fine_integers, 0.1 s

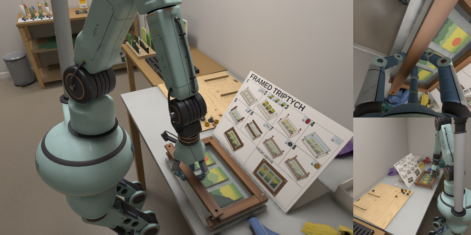R 184 -292 885, 7 0 -100, 100 -4 7, 33, tips 0 -23 147, 21 14 148, -19 18 148. Base. Camera -69 -740 1478, 34 73 -59, 91 -42 -1
18388,-29197,88459,22286,21448,746,3313,0,-2250,14711,2109,1410,14783,-1895,1754,14773,0,0,0

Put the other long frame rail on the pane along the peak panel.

18150,-29288,88161,22663,20872,1075,1816,0,-379,13869,1291,-174,14189,-1513,803,14593,-9,-1,0
